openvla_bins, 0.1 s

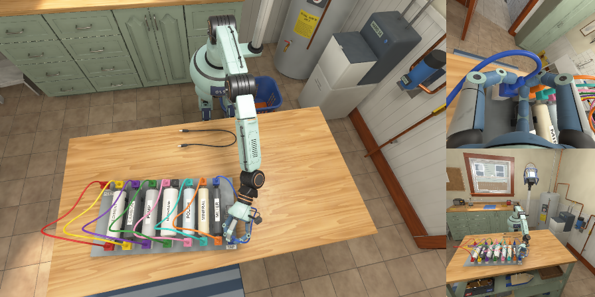R 29 349 786, -34 93 -16, -92 -36 -13, 9, tips 0 -14 133, 9 9 130, -3 9 130. Base. Camera 937, 4 -44 -90

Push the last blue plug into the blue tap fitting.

128 126 125 128 128 128 23 128 128 128 128 128 128 128 128 128 128 128 128
